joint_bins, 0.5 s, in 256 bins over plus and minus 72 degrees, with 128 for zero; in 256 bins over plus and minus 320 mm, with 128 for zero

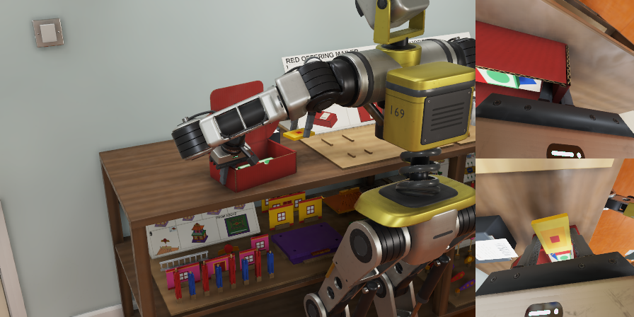R joints 63 17 -65 84 71 -90 -37, 469 -5 109, -3 26 -97, -99 -11 1, 57. L joints 44 61 -68 113 45 -70 61, 433 281 23, 34 4 -94, -12 99 0, 9. Torso joints 393. Base. Camera -946 897 718, 83 -40 -38, -45 -89 -4

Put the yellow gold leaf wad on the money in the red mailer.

133 91 122 97 119 133 135 109 128 128 128 128 128 128 128 0 128 128 128 128
